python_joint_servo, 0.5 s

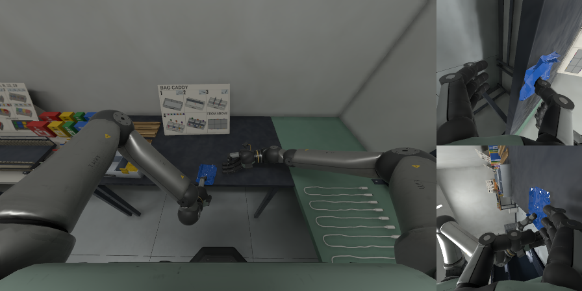R joints 72 44 -115 89 10 40 -117, 530 -22 867, 1 98 -21, -1 -21 -98, 21, tips 0 27 111, 23 66 147, 0 66 147, -23 65 147. L joints 86 10 -142 119 -37 -72 0, 450 66 739, 70 -14 -70, 70 -1 71, 78, tips 0 51 145, 23 -45 147, 0 -45 147, -23 -45 147. Torso joints 707. Base. Head 0 49. Camera 133 -1 1431, 66 0 -75, 0 -100 0
right.servo_j([1.255, 0.774, -2.000, 1.550, 0.178, 0.701, -2.049])
right.gripper.move(0.021)
right.move_thumb(0.000, 0.027, 0.111)
right.move_index(0.023, 0.066, 0.147)
right.move_middle(0.000, 0.066, 0.147)
right.move_ring(-0.023, 0.065, 0.147)
left.servo_j([1.496, 0.175, -2.484, 2.074, -0.638, -1.265, 0.004])
left.gripper.move(0.078)
left.move_thumb(0.000, 0.051, 0.145)
left.move_index(0.023, -0.045, 0.147)
left.move_middle(0.000, -0.045, 0.147)
left.move_ring(-0.023, -0.045, 0.147)
torso.move(0.707)
base.move(0.000, 0.000, 0.000)
head.move(0.000, 0.852)

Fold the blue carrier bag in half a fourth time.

right.move_middle(0.000, 0.065, 0.146)
right.move_ring(-0.023, 0.066, 0.147)
left.servo_j([1.419, 0.225, -2.395, 2.090, -0.734, -1.313, -0.007])
left.gripper.move(0.062)
left.move_thumb(0.000, 0.042, 0.145)
